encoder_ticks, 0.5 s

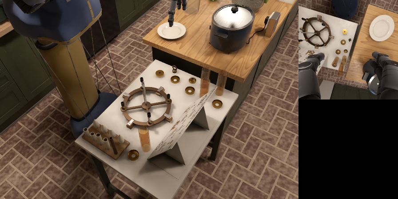R joints 127 2 -116 101 -59 31 95, 674 165 449, 1 0 -100, -7 100 0, 141, tips 0 -83 177, 15 81 179, -15 81 179. Torso joints 837. Base. Camera 1180 -999 1255, -34 54 -77, 88 46 -7
3488,2074,726,3202,1375,2395,3132,141,0,-83,177,15,81,179,-15,81,179,837,0,0,2048

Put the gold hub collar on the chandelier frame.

3411,2099,622,3242,1466,2248,2947,107,0,-69,177,15,59,178,-15,59,178,839,0,0,2048
